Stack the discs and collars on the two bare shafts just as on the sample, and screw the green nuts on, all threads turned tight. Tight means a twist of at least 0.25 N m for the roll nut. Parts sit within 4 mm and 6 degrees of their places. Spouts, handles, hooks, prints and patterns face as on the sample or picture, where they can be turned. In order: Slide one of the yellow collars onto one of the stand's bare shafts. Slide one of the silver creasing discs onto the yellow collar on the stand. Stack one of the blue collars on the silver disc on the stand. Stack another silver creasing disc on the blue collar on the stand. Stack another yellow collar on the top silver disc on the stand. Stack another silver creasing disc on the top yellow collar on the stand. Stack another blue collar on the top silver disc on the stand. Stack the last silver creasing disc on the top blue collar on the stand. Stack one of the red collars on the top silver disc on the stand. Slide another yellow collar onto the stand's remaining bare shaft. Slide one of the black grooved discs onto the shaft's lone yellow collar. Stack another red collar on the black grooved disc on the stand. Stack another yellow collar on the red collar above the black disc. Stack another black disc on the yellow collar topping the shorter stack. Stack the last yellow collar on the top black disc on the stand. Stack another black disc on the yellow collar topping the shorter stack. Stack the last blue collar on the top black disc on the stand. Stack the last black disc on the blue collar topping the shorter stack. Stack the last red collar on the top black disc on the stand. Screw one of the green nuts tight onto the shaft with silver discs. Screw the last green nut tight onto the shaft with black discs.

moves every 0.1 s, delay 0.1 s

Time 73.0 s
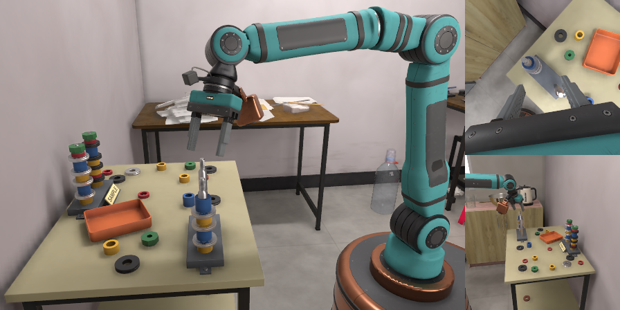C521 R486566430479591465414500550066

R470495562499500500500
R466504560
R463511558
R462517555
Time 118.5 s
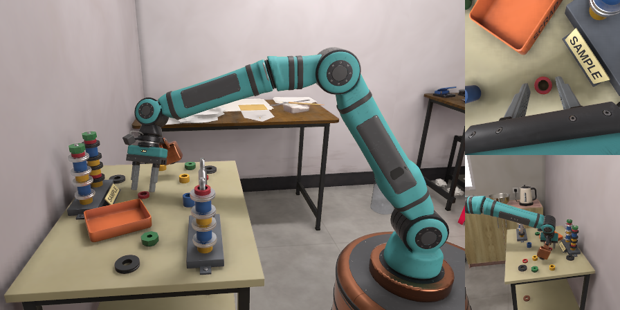C521 R435618484489591460404500526048

R501504500
hold
hold
hold
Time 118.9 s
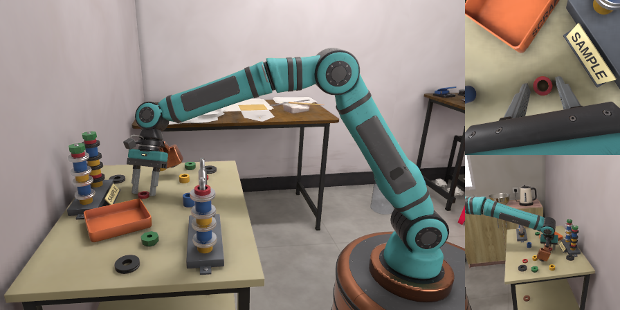C521 R435621484489591460404500527048

R501499500500500500475
hold
hold
hold
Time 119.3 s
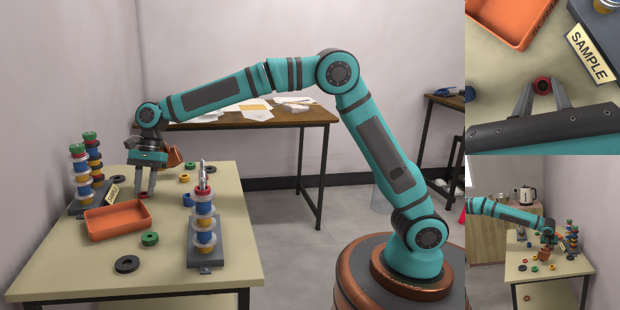C521 R435621484489591460404500527032

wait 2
R502489499
R505478497
R513465490
R522457481
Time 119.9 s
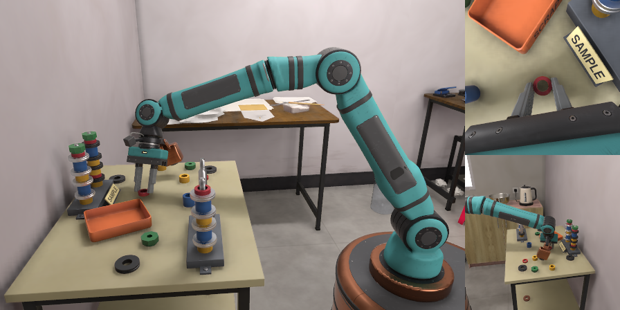C521 R435617483489591460404500527032

R530453473
R535452468
R537452466
R539453465
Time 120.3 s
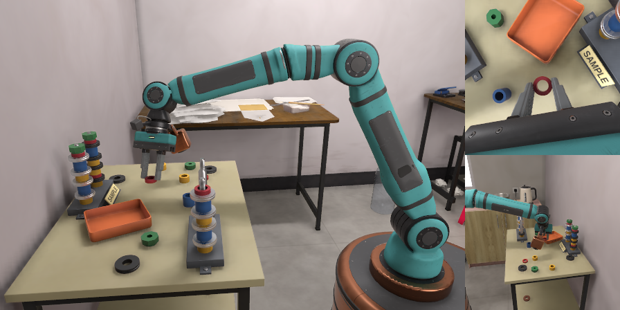C521 R445603475488591460404499527032

R539453464
R540454464
R540454464
R540455464
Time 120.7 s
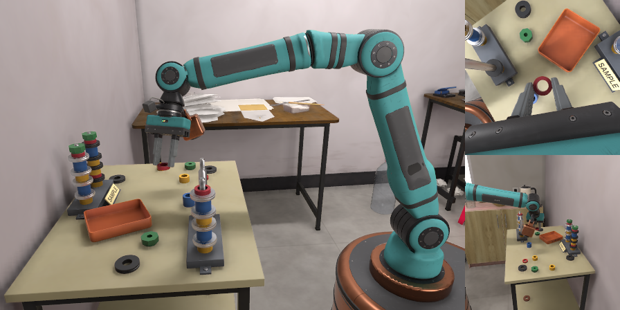C521 R457588463488591460404499527032

R541456463
R541458463
R542461463
R541466464
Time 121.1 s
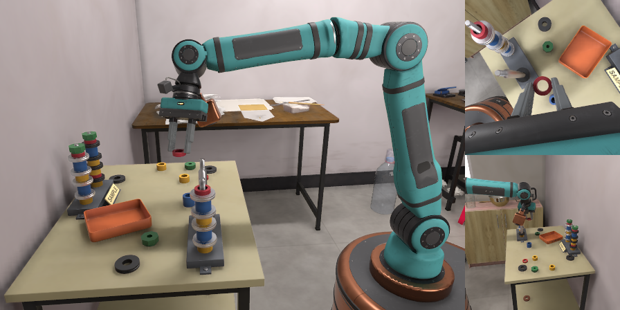C521 R470574451488591460404499527032

R537477467
R532488471
R522501480
R514508489
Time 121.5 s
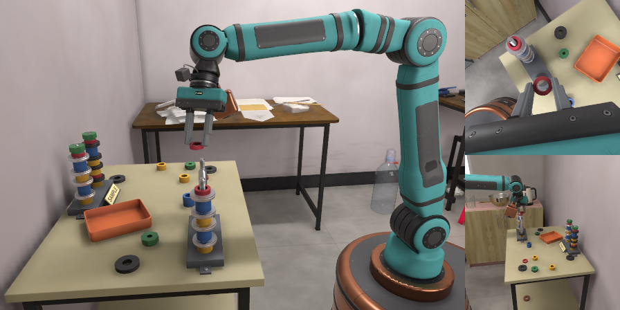C521 R482567440488591460404499527032

R506508496
hold
R502500500
hold
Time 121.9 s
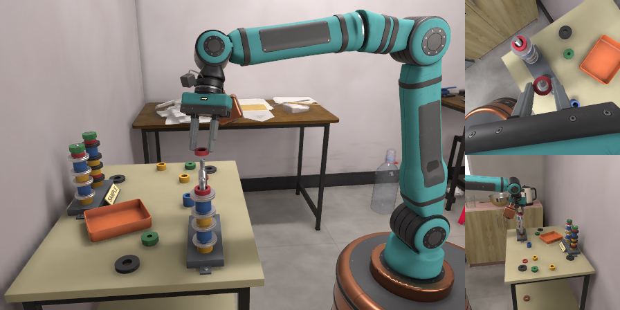C521 R484570438489591460404500527032

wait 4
R501499501
hold
hold
R500507501
R500515501
R500522500
R501526500
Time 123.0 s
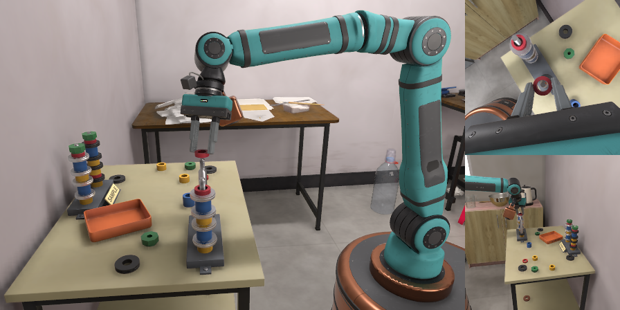C521 R484572438489591460404500527032

R501528500
R501530501
R501537501
R501544501
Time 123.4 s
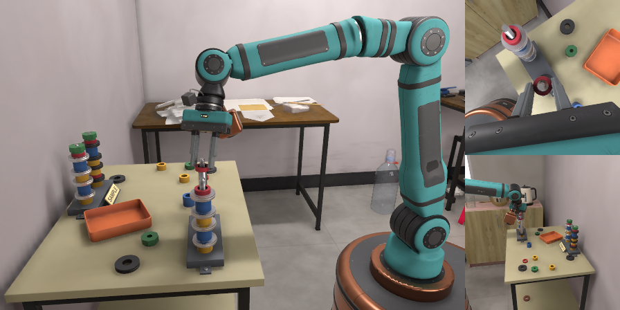C521 R484581438489591460404500526032

R501549501
R501549501
R501543501
R501536501
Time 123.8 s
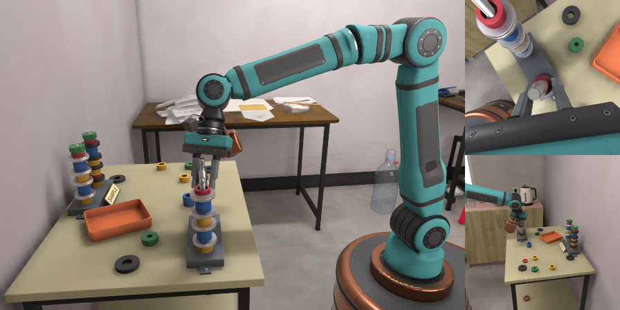C521 R484596438489591460404500526032

R501526501
R501517501
R501510501
R501505501
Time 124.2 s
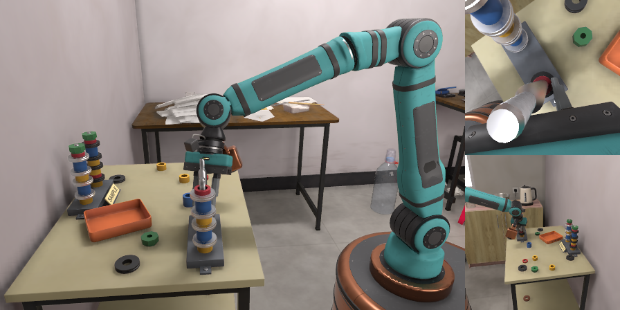C521 R484607438489591460404500527032

hold
R501500501500500500514
hold
hold
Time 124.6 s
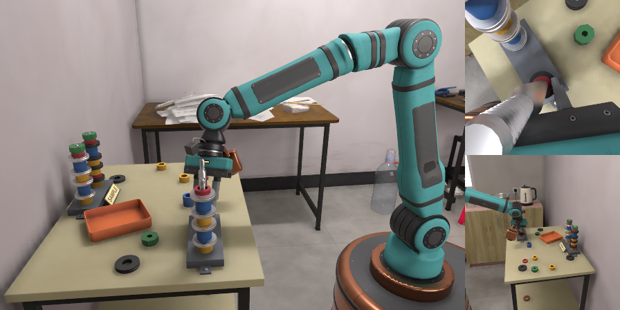C521 R484608438489591460404500527042

hold
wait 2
R499491506
R496484513
R492480529
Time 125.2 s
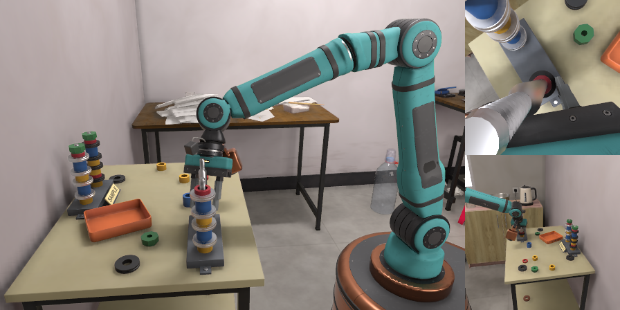C521 R483607439489591460404500527046

R488482544500500500503
R484487557
R482491563
R481494565501500500500
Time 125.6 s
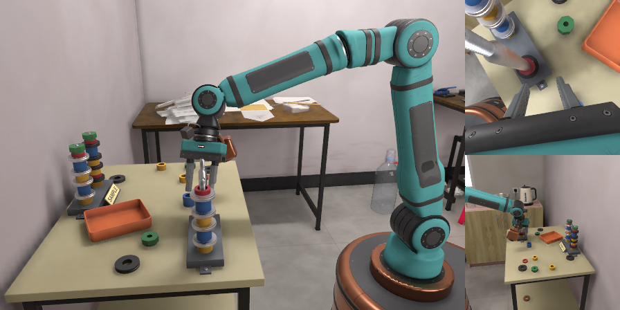C521 R479602453489591460404500526049

R482496566
R482498566
R481499567
R481502566
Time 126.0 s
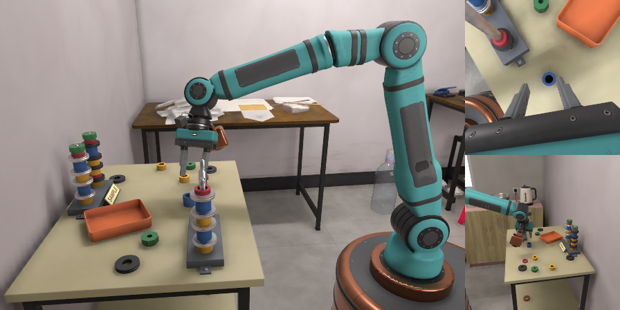C521 R473601474489591460404500526049

R481504566
R483506564
R483508560
R486511552
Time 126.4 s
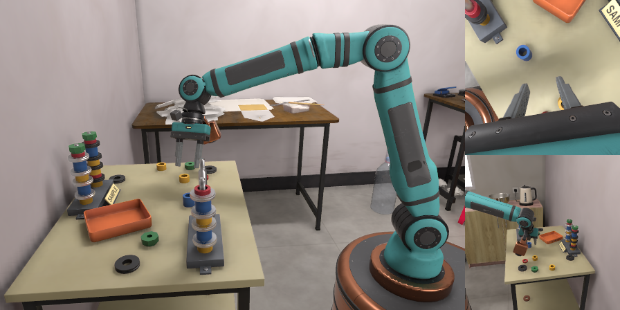C521 R467603496489591460403500526049

R488513542
R492514530
R495513518
R498509509
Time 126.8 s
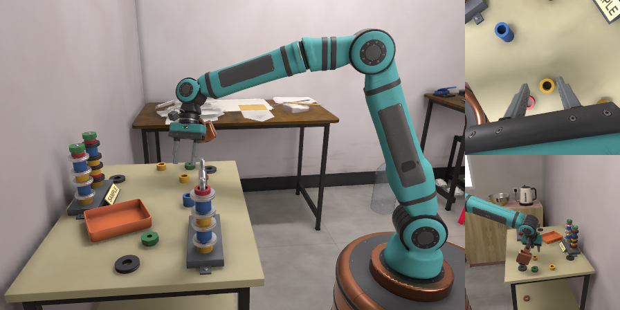C521 R463607510489591460404500526049

hold
R501501500
hold
R501499499
hold
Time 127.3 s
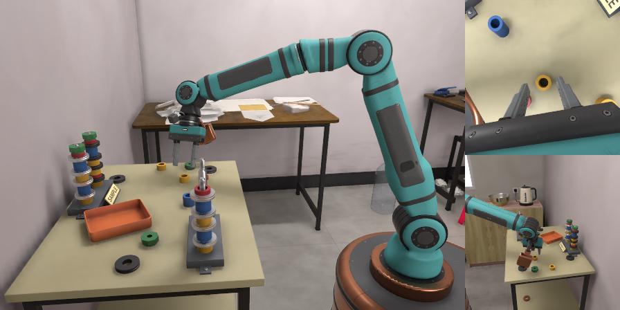C521 R462610511489591460404500526049

hold
hold
R501498498
hold
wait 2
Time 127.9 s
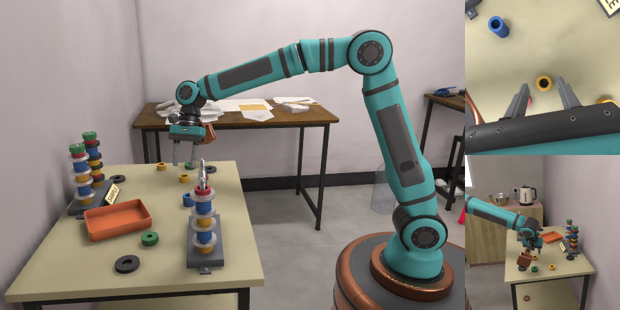C521 R462609511489591460404500526049

hold
R501508499
R501517500
R501524500
R500523500
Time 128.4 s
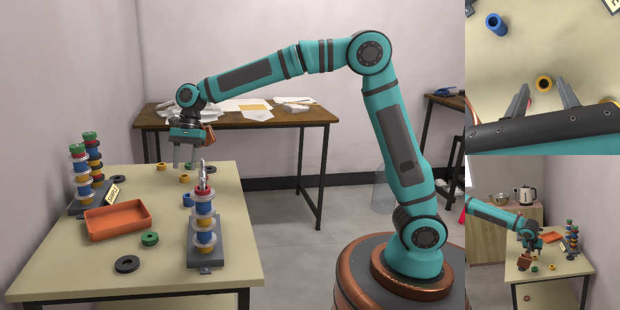C521 R462613511489591460404500526049

R500518500
R501513499
R501508499
hold
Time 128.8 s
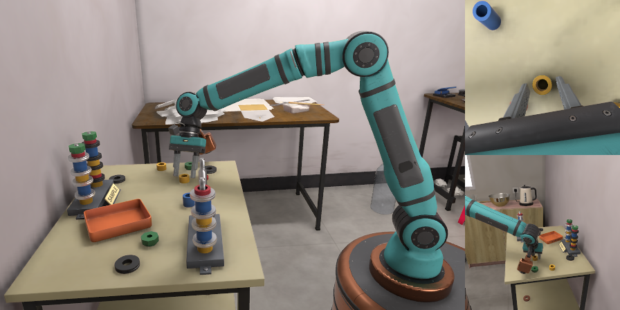C521 R462619511489591460404500526049

hold
hold
R501499500500500500474
hold
hold
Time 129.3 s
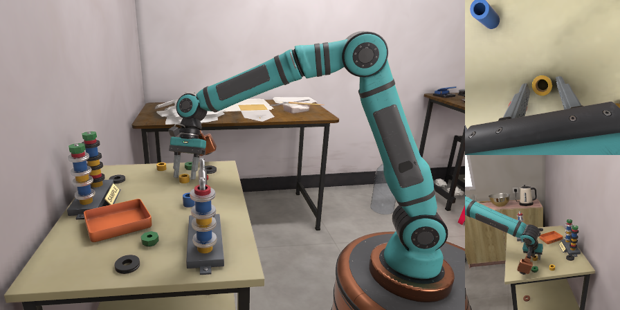C521 R462620511489591460404500526048

hold
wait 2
R501488497
R503477492
R507464480
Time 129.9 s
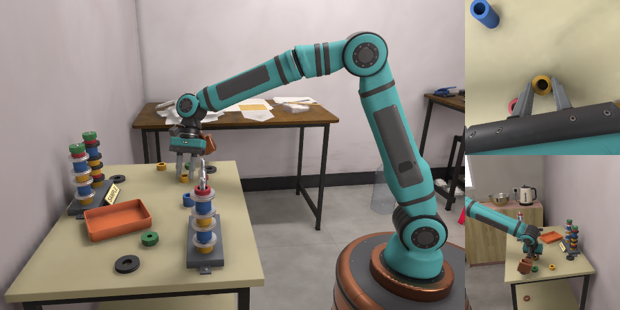C521 R462619511489591460404500526032

R511457467
R514453456
R516452450
R517452446
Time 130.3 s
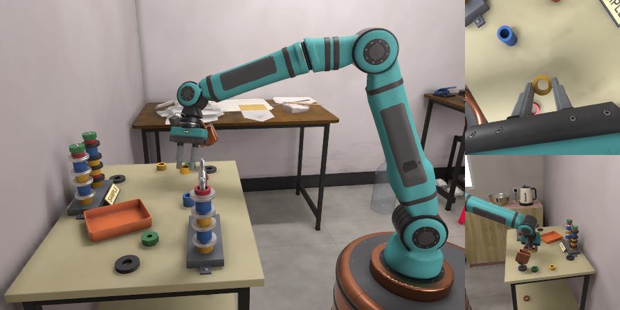C521 R465607502489591461404500527032

R518453445
R518453444
R518455444
R518455443
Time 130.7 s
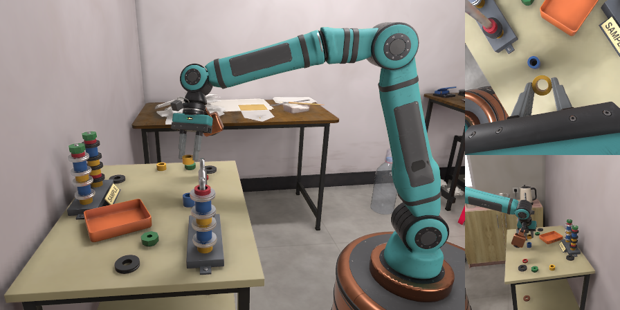C521 R470592485489591461404500527032

R518456443
R518456443
R519458442
R519462442
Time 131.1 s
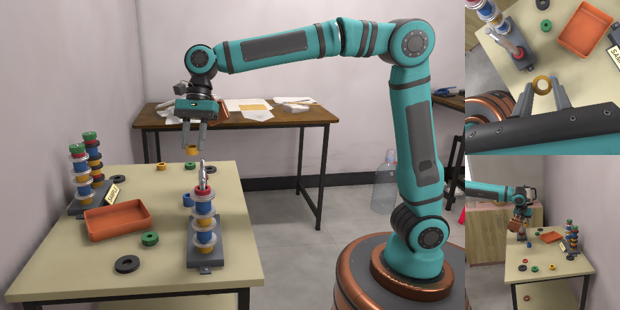C521 R476578466489591461404500527032

R519466442
R517477447
R515488454
R511500468
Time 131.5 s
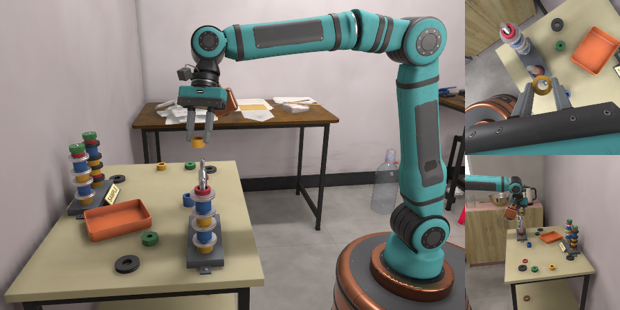C521 R481567447489591461404500527032

R507507481
R503508492
hold
hold
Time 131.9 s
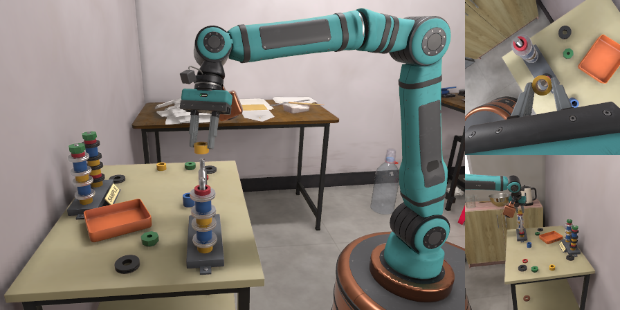C521 R484568438489591460404500526032

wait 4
R502499502
hold
hold
hold
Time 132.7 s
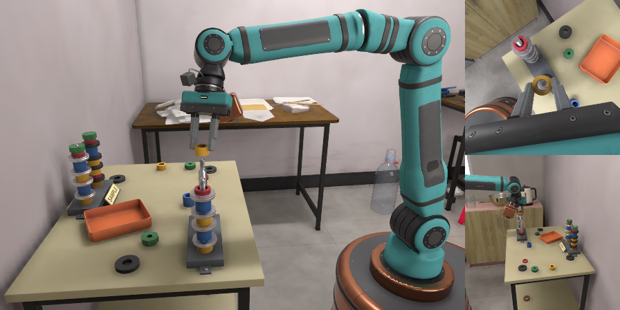C521 R484569438489591460404500526032

hold
R500506501
R500514501
R500522501
R500524500
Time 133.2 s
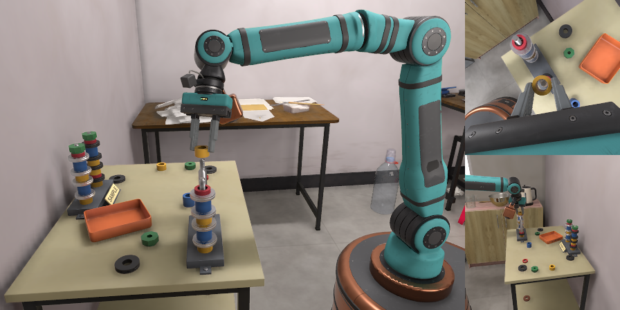C521 R484571439489591460404500526032

R501526500
R501528500
R501534501
R501541501
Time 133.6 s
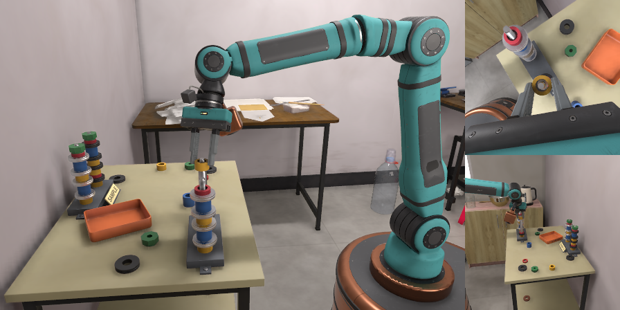C521 R484580438489591460404500526032

R501545501
R501545501
R501540501
R501533501
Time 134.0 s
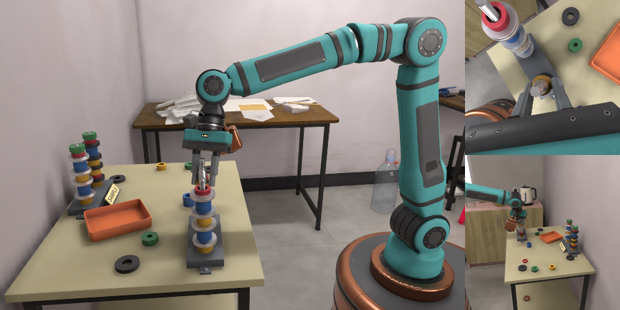C521 R484594438489591460404500526032

R501524501
R501516501
R501509501
R501505501
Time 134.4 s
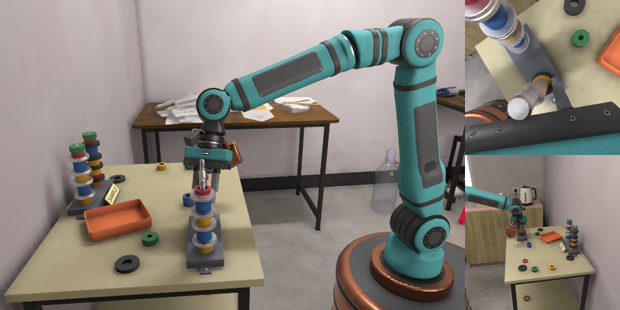C521 R484603438489591460404500526032

hold
R501500501500500500514
hold
hold
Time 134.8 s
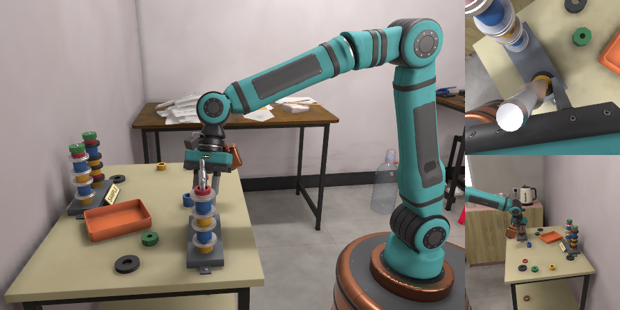C521 R484605439489591460404500526032

hold
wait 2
R501492509
R500487518
R494482533
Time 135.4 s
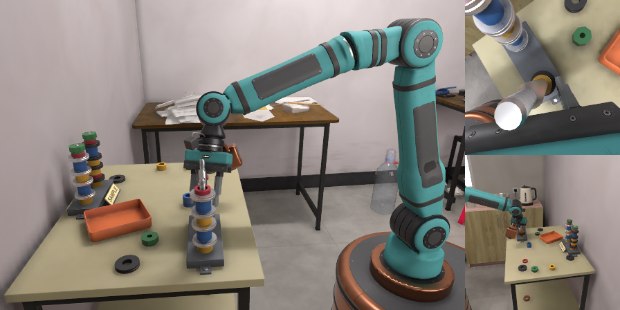C521 R484605439489591460404500526046

R485481544500500500520
R473484551
R464487553
R457492552
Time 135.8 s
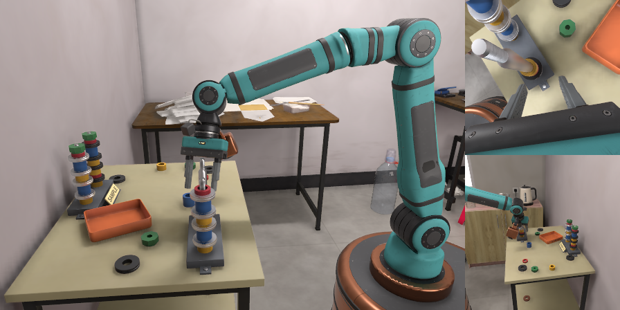C521 R480599451489591460404500526067

R453495550
R451497548499501500500
R449499546
R447501545499501501500
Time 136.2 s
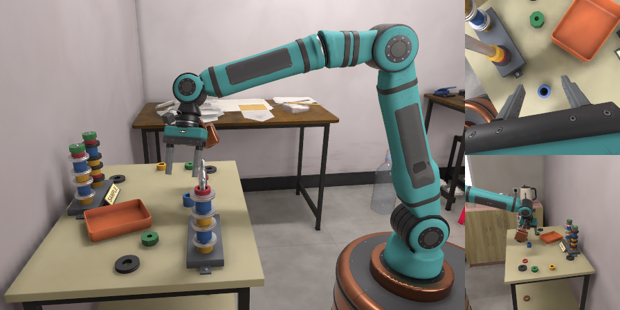C521 R465597468489591460403500526066

R446503543
R446504542
R446504541
R446505541499500501500
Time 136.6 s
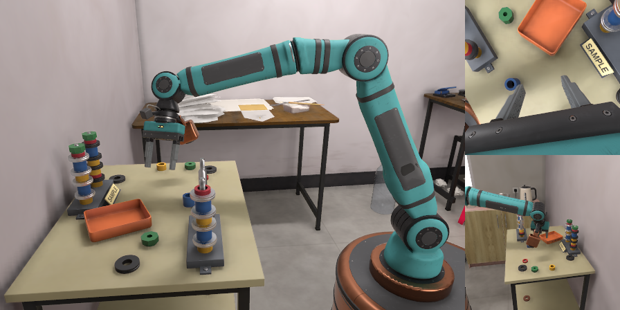C521 R447598482489591459404500527066

R445505541
R445507541
R446508540
R448510538
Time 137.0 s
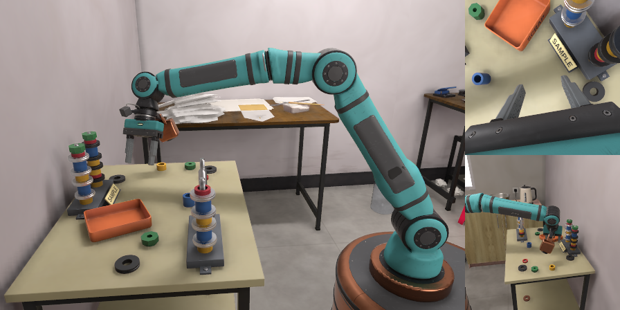C521 R429600496489590458404500527066

R452512536499500501500
R459513531
R467514525
R477513517
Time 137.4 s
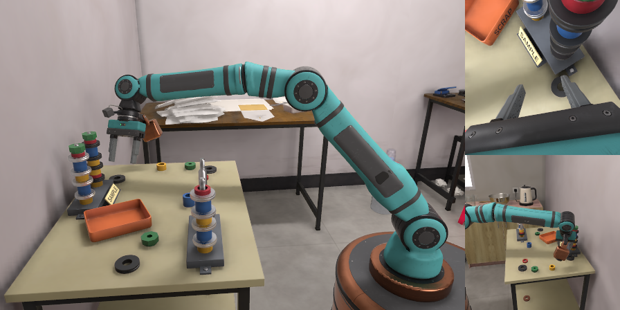C521 R412604508489590458404500526066

R487511510
R494508504
R498504501
hold
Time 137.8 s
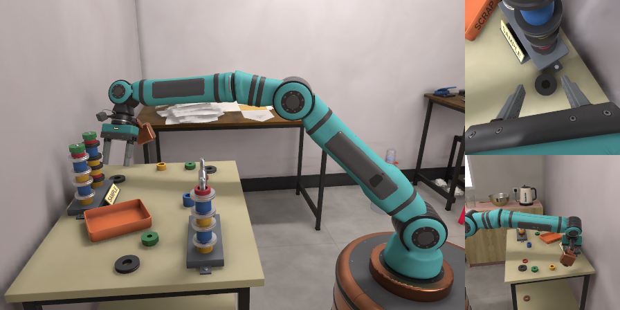C521 R406609513488590458404500526066

R500500499
hold
hold
hold
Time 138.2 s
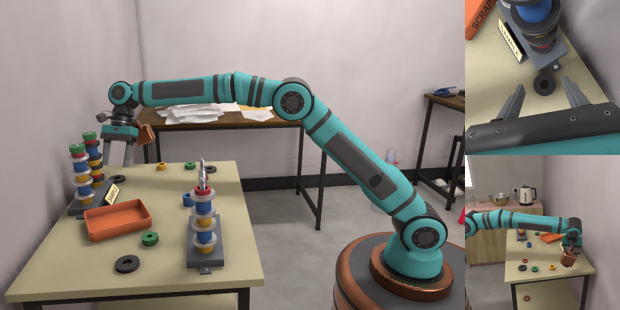C521 R406609513488590458404500527066

hold
hold
hold
R501498498
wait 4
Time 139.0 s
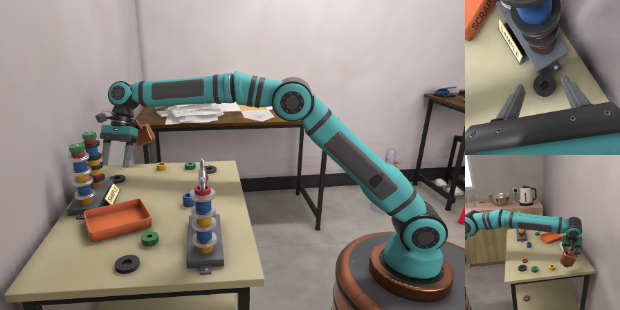C521 R406609512488590458404500527066

R502508500
R502518500
R501525501
R501526500
R501520500
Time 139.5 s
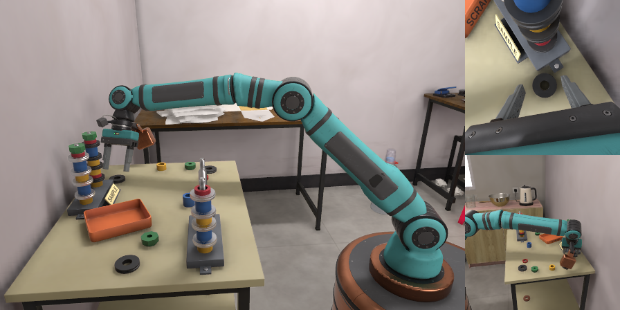C521 R406614513488590458404500527066

R501514499
R501508499
R501504499
hold
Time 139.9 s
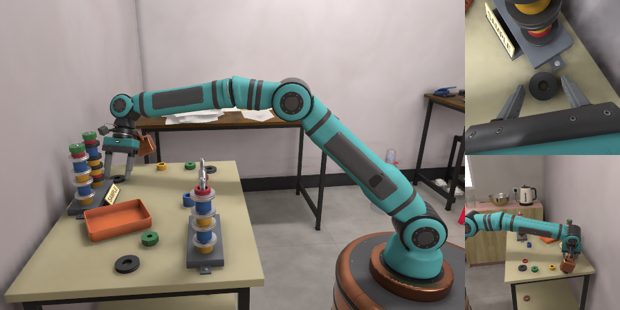C521 R406620513488590458404500527066

hold
R501499500500500500475
hold
hold
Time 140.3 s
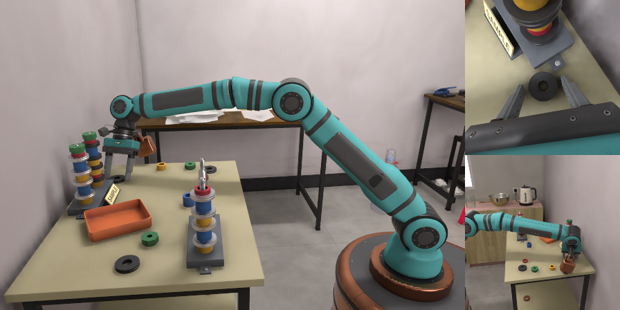C521 R406621513488590458404500527063

hold
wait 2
R501488498
R502475497
R506459493500498500500
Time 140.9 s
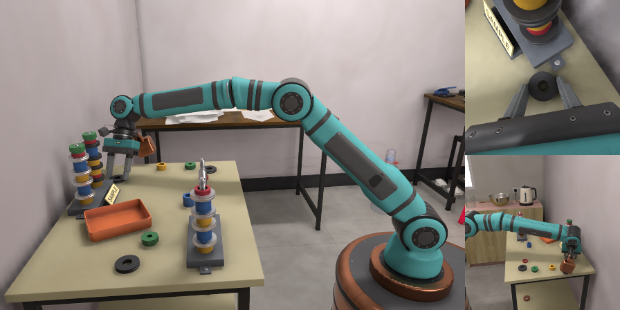C521 R406620513488590457404500527051

R513448488500497500500
R522444479500496500500
R530444472500496500500
R536449466500496500500
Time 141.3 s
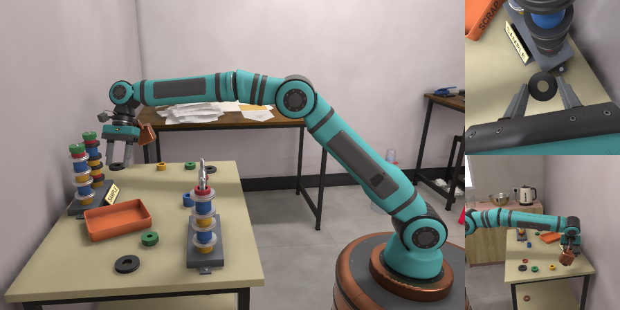C521 R409606510489590457403500524051

R540454462500496500500
R544460459500495500500
R546464456500495500500
R547467456500495500500
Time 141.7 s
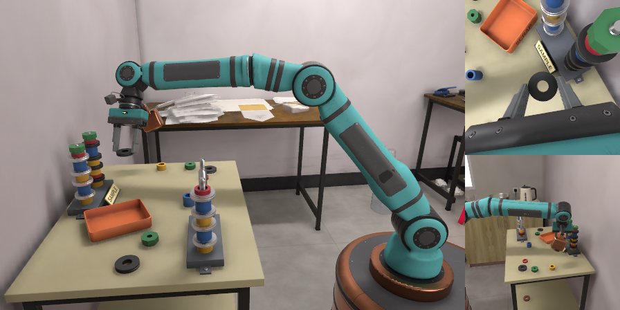C521 R421591498491590457402500520051

R548470454500496500500
R549472454500496500500
R549474454500496500500
R550475454500495500500
